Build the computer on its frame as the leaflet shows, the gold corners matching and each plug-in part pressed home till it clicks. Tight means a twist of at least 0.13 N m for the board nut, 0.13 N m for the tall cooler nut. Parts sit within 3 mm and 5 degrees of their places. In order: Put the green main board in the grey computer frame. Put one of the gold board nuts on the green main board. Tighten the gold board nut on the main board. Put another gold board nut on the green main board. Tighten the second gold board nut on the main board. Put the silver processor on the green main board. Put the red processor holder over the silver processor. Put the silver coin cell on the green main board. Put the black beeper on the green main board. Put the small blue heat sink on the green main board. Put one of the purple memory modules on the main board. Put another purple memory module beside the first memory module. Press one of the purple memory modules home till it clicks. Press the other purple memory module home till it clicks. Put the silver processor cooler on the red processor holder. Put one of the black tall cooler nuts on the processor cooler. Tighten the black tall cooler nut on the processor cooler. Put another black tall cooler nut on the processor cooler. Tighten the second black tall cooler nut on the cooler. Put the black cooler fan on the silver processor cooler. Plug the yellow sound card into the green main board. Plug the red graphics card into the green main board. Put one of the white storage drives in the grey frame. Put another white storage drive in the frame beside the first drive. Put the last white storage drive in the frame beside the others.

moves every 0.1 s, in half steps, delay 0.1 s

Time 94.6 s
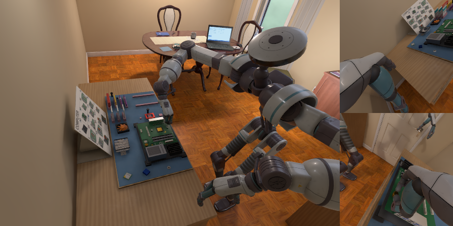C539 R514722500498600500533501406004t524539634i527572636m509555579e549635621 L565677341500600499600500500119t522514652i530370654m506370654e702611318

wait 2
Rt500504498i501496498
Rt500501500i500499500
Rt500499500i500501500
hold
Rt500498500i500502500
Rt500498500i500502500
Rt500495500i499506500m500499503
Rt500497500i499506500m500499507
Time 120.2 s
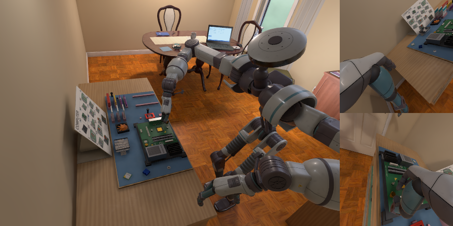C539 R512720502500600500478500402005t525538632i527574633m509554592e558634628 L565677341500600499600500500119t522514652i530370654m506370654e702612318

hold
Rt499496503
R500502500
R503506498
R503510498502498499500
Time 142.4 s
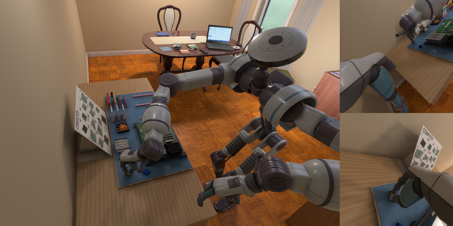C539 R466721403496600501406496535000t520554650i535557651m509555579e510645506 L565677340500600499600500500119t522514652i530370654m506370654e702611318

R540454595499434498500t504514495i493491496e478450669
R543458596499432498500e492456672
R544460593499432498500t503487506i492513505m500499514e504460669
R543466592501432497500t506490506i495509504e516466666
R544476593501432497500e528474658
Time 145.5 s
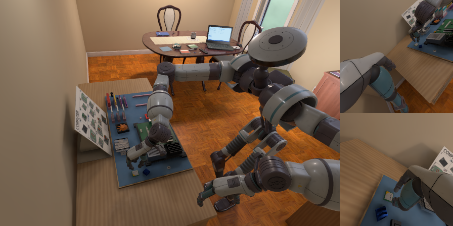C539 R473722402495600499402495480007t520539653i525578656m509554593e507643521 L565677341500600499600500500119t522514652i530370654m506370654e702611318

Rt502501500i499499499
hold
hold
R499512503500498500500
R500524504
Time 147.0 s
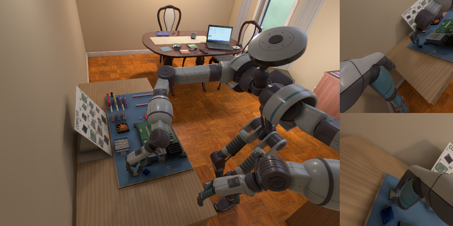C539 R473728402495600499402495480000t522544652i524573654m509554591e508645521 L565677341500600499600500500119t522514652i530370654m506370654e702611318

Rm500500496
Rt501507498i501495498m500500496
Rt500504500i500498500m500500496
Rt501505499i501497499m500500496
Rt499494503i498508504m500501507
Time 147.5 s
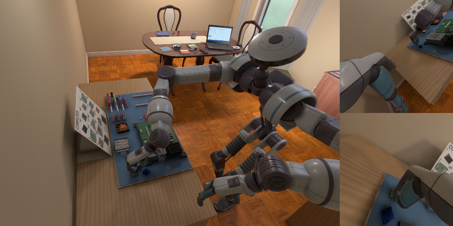C539 R473728402495600499402495480000t522550651i525566652m509554585e508646521 L565677341500600499600500500119t522514652i530370654m506370654e702611318

Rt500497502i499505503
Rt500499502
Rt500503501i500500502
Rt500504500i500499501
Rt500504500i500498501
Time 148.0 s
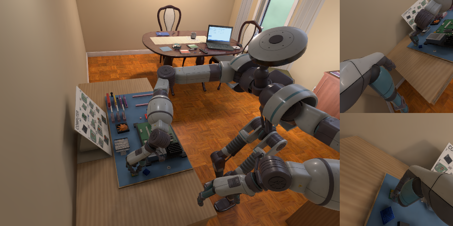C539 R473727402495600498402494480000t522548653i525567655m509555593e508645521 L565676341500600499600500500119t522514652i530370654m506370654e702611318

R500502500t500503499i500498499
Rt501509497i502492497m500499497
Rt502516494i503485494m500499496
Rt502517494i503484494
Rm500500496
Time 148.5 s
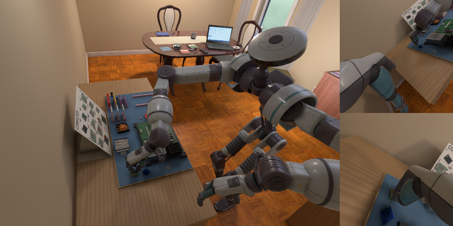C539 R473727402495600499402495480000t522551653i526565654m509554589e508645521 L565677341500600499600500500119t522514652i530370654m506370654e702611318

Rm500500496
R499504498m500500496
R498506497m500500496
R498508497m500500496
Rm500500496
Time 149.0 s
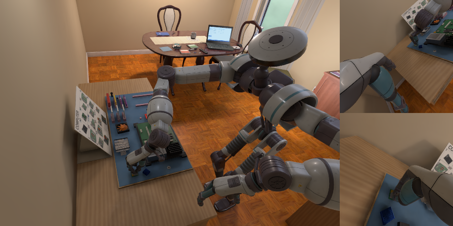C539 R473727402495600499402494480000t521551653i526565654m509554583e508645521 L565676341500600499600500500119t522514652i530370654m506370654e702611318

Rm500500496
Rm500501497
Rt502516494
Rt501512496i501489496m500501501
Rt501501499i500500499m500499507
Rt500491500i498509500m500501509
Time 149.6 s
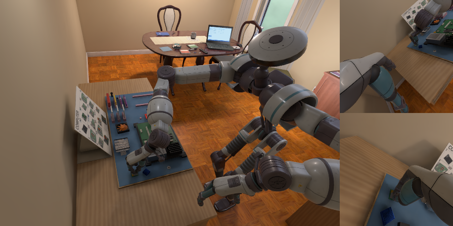C539 R473727401495600498402494480000t521551653i526565654m509555580e508646521 L565676341500600499600500500119t522514652i530370654m506370654e702611318

R500508500t500490500i498512500m500501509
Ri497513501m500500507
Ri498513502m500499505
Ri498511502m500500502
Ri498509502m500500501
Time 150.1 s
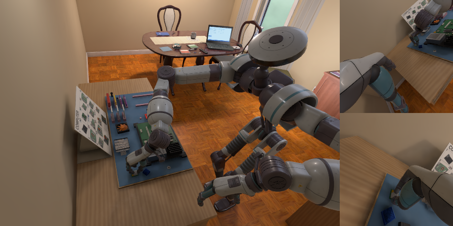C539 R473727401495600498402494480004t521540653i524575654m509554592e508646521 L565676341500600499600500500119t522514652i530370654m506370654e702611318

R497498499
R497488499i499502501
R500470500i500498500
R501460502i501495499
R500466500i501495499e498478504
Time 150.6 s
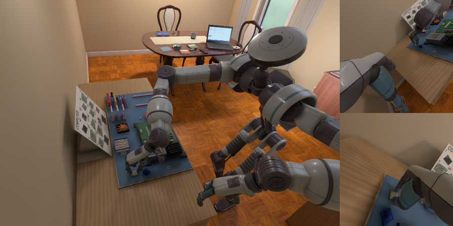C539 R473724401495600499402495480007t521540653i523581655m509555593e507644521 L564677341500600499600500500119t522514652i530370654m506370654e702611318

hold
hold
hold
hold
Rt500497501i499504501
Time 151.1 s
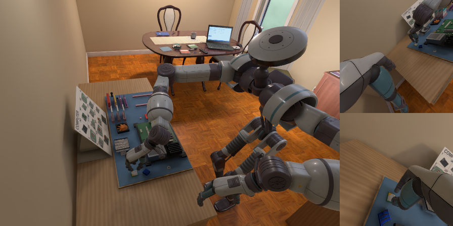C539 R473721401495600499402495480005t521540653i524576655m509555593e507642521 L565677341500600499600500500119t522514652i530370654m506370654e702611318

Rt500484503i498519503
Rt500465503i498538502
Rt500454499i499545498
Rt501462496i500533495
hold
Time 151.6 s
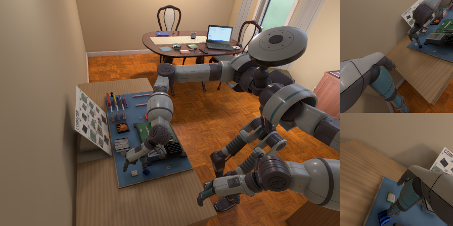C539 R473721401495600499402495480074t521495654i522624655m509555593e507642521 L565677341500600499600500500119t522514652i530370654m506370654e702611318

hold
Rt500497499
Rt500504501i500499500
Rt500508501i500496501
R500500500500498500500t500511501i500493501
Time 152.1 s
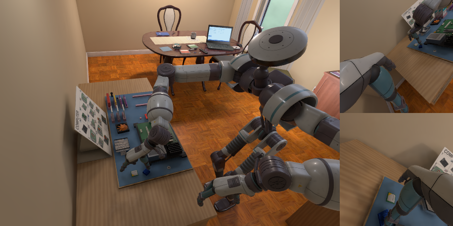C539 R473721401495600499402495480080t522491653i522627653m509555593e507642521 L565677341500600499600500500119t522514652i530370654m506370654e702611318

R498500501t499511500i499491501
R498500501500496500500t499511500i499490501
R498502501499496498500t500511500i500490500
R498502501501496497500t500510500i500490500
R497502502502496499500t500510496i500490500
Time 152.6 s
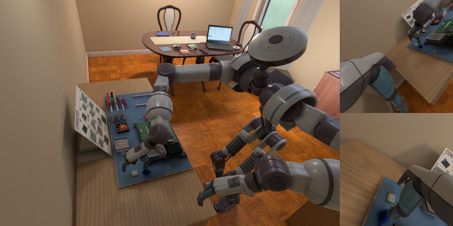C539 R473721401496600499403496477055t522508653i521611654m509555593e507642522 L565677341500600499600500500119t522514652i530370654m506370654e702611318

R496500500502494499500t501511489i500490495
R496502500t502510484i501489489
R497502502499496498500t502507485i502490484
R498504501499496498500t501507490i503491486
R497504502501496497500t500508495i502491491
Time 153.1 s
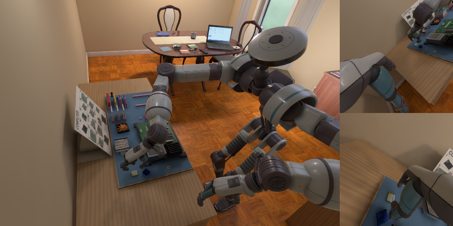C539 R472722402497600499404497473030t524523635i524593639m509555593e507642523 L565677341500600499600500500119t522514652i530370654m506370654e702611318

R498504501501496497500i501491497
R498506501500494500500t500502499i500497499
R498508501500494500500t500501500i500497500
R497510502i500498500
R497512502501496497500t500503500
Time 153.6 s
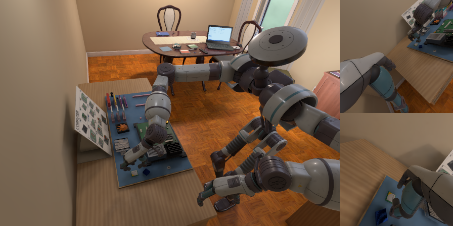C539 R471723402498600499405498469020t524529633i525585635m509555593e507643524 L565677341500600499600500500119t522514652i530370654m506370654e702611318

R498514501501496497500t500501500
R498514501501496497500t501500500
R500514500500496500500t501500500e500500500
R497512499500496500500t500502499i500498499m500500499
R499510498t500502500i500500499m499500500
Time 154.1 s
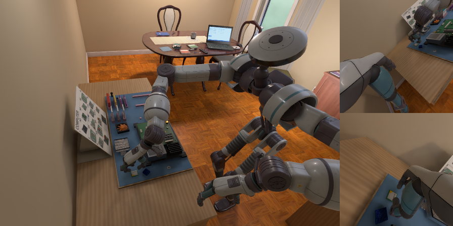C539 R471727402499600500406499465018t524531633i525584635m509555593e507644524 L565677341500600499600500500119t522514652i530370654m506370654e702611318

R500508500i500501500
Ri500501501m500500501
hold
hold
R498510501
R498520501
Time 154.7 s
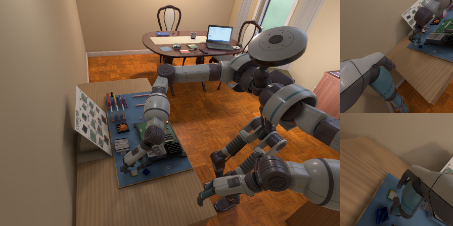C539 R471728402500600500406499465017t524532633i526584636m509555593e507645524 L565677341500600499600500500119t522514652i530370654m506370654e702611318

R498524501
R499516498
R500510500
R502508499
hold
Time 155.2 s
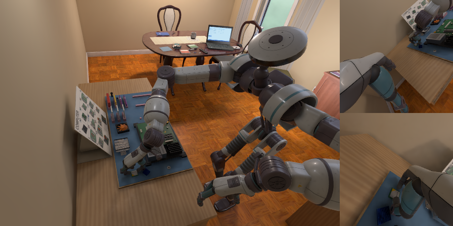C539 R471732402500600500406499465017t524532633i526584636m509555593e508647524 L565677341500600499600500500119t522514652i530370654m506370654e702611318

hold
hold
Rt500502500i500498500
Rt500505500i501495500
Ri501495500
Ri501495500
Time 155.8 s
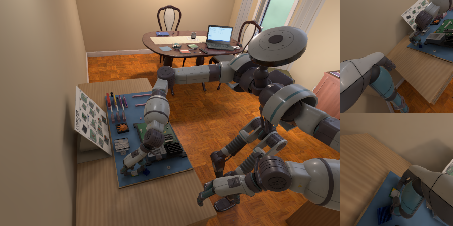C539 R471733402500600500406499465013t524535633i526581636m509555593e508647524 L565677341500600499600500500119t522514652i530370654m506370654e702611318

Rt500498500i500499499
Rt500500499i500497498m500500498
Rt500503498i500495497m500499496
Rt500505498
Rt501506498i501494498m500500496
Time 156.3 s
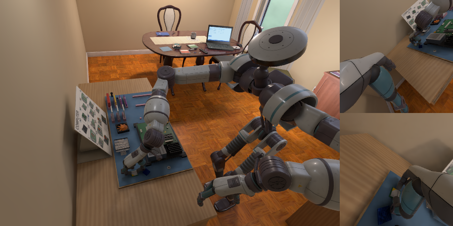C539 R471733402500600500406499465012t524534633i526580635m509554590e508647524 L565677341500600499600500500119t522514652i530370654m506370654e702611318

Rm500500496
Rm500500496
Rm500500496
hold
Rm500500496
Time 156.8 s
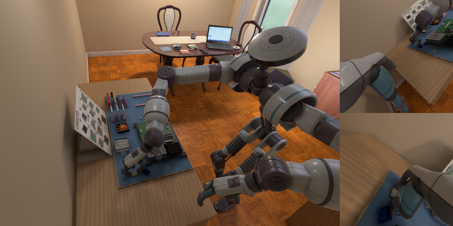C539 R471733402500600500406500465012t524534633i526580635m509554584e508647524 L565677341500600499600500500119t522514652i530370654m506370654e702611318

hold
R500498500m500500496
R500494500
R500486500m500501498
R500474500e498480504
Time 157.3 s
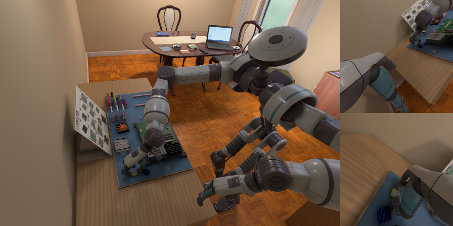C539 R471732402500600500406499465012t525534634i526580635m509554579e508647524 L565677341500600499600500500119t522514652i530370654m506370654e702611318

R502464503500498500500e497474509
R506452517500490500500e495468529
R514448541500478500500e496468564
R527446575500460500500e501458612
R539448608501444497500e511454650
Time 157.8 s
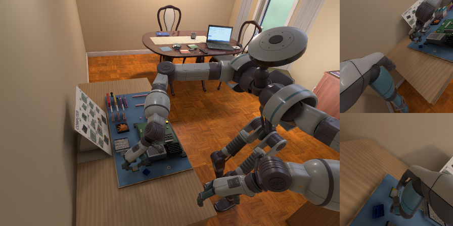C539 R473721407499600500411499455013t525534634i526580635m509555579e507639537 L565677340500600499600500500119t522514652i530370654m506370654e702611318

R545456625501434497500e524454666
R546464627499432498500e535458658
R548482622501434497500e542466642
R545494614500436496500e545472625
R542506606500440496500e544468605
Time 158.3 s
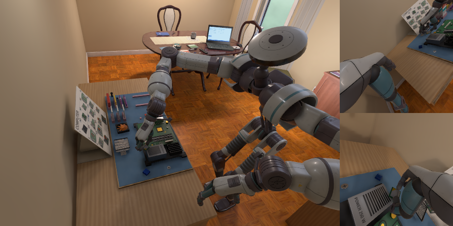C539 R484713438498600500449499414013t525534634i526580635m509555579e515629575 L565676341500600499600500500119t522514652i530370654m506370654e702611318

R536510600501446497500e542476587
R535512599501448497500e542496575
R537518598501448497500e544522576
R536522596501448497500e546538575
R536526596502448496500e543542563
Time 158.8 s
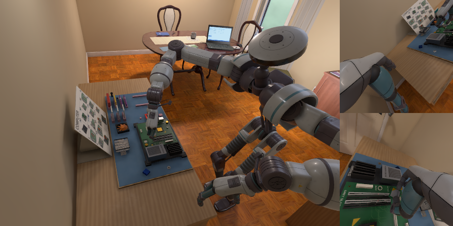C539 R494716464498600499494499400013t525534634i526580635m509555579e527630596 L565677341500600499600500500119t522514652i530370654m506370654e702611318

R535528594502448496500e541530557
R529528579501456497500e531524537
R521530555501470497500e520518523
R511520528501484497500
hold
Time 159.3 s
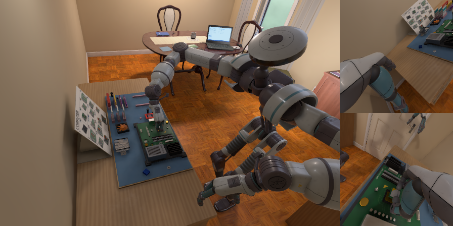C539 R501722483499600499530499405013t525534634i526580635m509555579e534636606 L565676341500600499600500500119t522514652i530370654m506370654e702611318

R498500501502498499500
hold
hold
R500504500
R499508498
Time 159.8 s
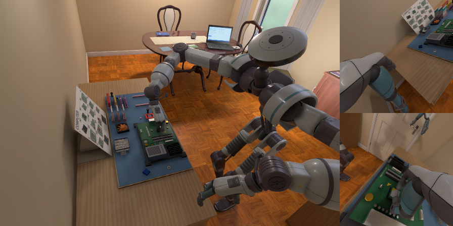C539 R501723484500600500531500405013t525534634i526580635m509555579e534636605 L565677341500600499600500500119t522514652i530370654m506370654e702611318

R497510499
R498508501
R500506500
R502504499
R502504499
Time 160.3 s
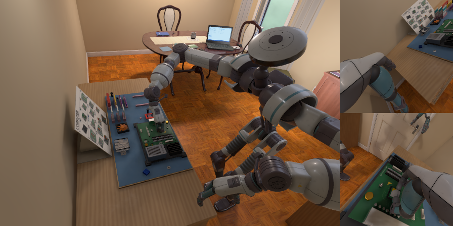C539 R501725484500600500531500405013t525534634i526580635m509555579e533637605 L565677341500600499600500500119t522514652i530370654m506370654e702611318

R501504502
hold
R500502500t499506497i501495498m500501500
hold
R500502500
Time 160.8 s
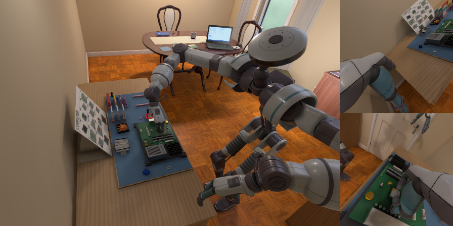C539 R501726484500600500531500405013t524535633i526580636m509556579e533637605 L565677341500600499600500500119t522514652i530370654m506370654e702611318

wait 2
Rt500504499i501496499
Rt500501500i500499500
Rt500499500i500501500
hold
Rt500498500i500502500
Ri499503500m500499505
R500496500m500500507
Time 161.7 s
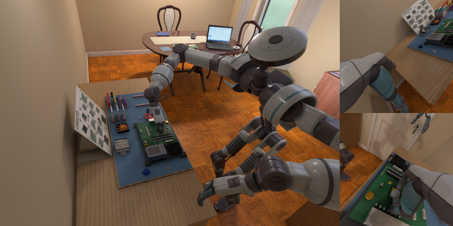C539 R501726484500600500531500405015t524533633i526581636m509556579e533637605 L565677341500600499600500500119t522514652i530370654m506370654e702611318

R500482500m500500507
R500462500t500501500m500499506
R500434500m500499506e504472507
R500420500m500499505
R500442500m500500504
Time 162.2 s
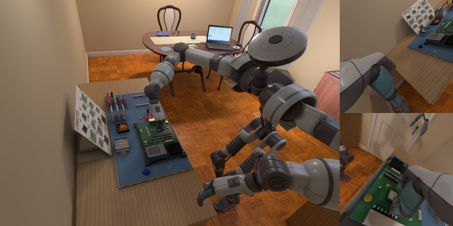C539 R500716484500600500531500405015t524533633i525584636m509554590e535632607 L565677341500600499600500500119t522514652i530370654m506370654e702611318

R500480500
hold
hold
hold
hold
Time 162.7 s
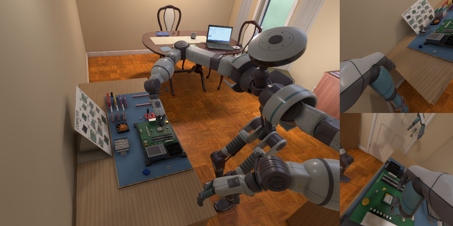C539 R500711484500600500531500405015t524533633i525584636m509554593e535632607 L564677341500600499600500500119t522514652i530370654m506370654e702611318

Rt500499502i499502503
Rt501490511i498512512
Rt500474519i496529518
Rt500464517i497539513
Rt498465508i499531504
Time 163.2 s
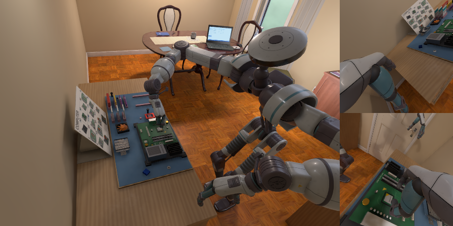C539 R501711484500600500531500405044t525516649i522606653m509554593e535632607 L565677341500600499600500500119t522514652i530370654m506370654e702611318

Rt497479500
Rt498489498
Ri500501500
hold
R499498503500502500500t500507501i500498501
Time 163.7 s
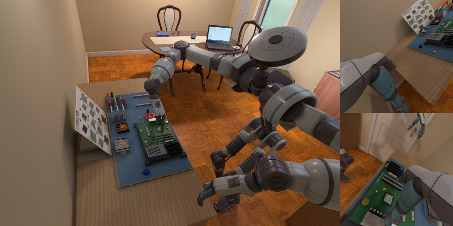C539 R501711484500600500531500405085t522486652i522628653m509554593e535632607 L565677341500600499600500500119t522514652i530370654m506370654e702611318

R496494512500512500500t500511501i500495501
R489490526500528500500t500512501i500492501
R480488546500546500500t500510500i500490501
R474488560500560500500t499510500i499490500e561484561
R471490566498568501500t499506500i499490500
